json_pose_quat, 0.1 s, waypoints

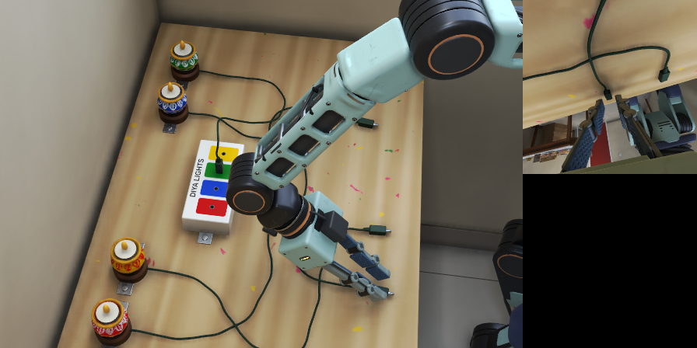R 341 250 37, -69 -11 -71, 16 -99 0, 27. Base. Camera 284 851 1106, 23 -55 -81, -92 -38 0
{"arm": {"position": [0.341, 0.250, 0.037], "rotation": [0.031, 0.922, 0.073, -0.379], "gripper": 0.027}, "base": [0.000, 0.000, 0.000]}

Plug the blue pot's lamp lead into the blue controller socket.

{"arm": {"position": [0.340, 0.249, 0.025], "rotation": [0.032, 0.921, 0.073, -0.381], "gripper": 0.026}}
